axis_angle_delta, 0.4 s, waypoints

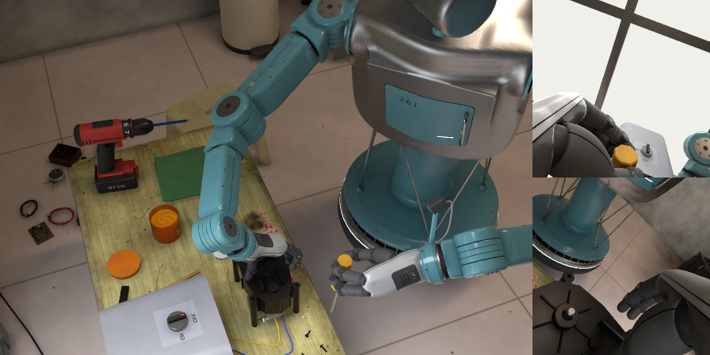R 630 -191 142, 0 0 -100, -71 71 0, 78, tips 15 1 126, 21 93 126, 4 95 125. L 720 -9 391, -24 -84 -49, -96 28 0, 15, tips 16 -31 124, 21 -58 125, 4 -63 125. Camera 1331 166 1314, -59 -30 -75, -42 90 -3

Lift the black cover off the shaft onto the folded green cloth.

right position: -0.1 0.0 -1.4; gripper: 6.7; thumb: 0.0 0.3 -0.1; index: 0.0 -0.9 0.0; middle: 0.0 -0.9 0.0
left position: 0.0 0.0 0.0; gripper: 0.0; thumb: 0.2 -2.6 -1.0; index: -0.1 1.6 -0.7; middle: 0.0 1.0 -0.4
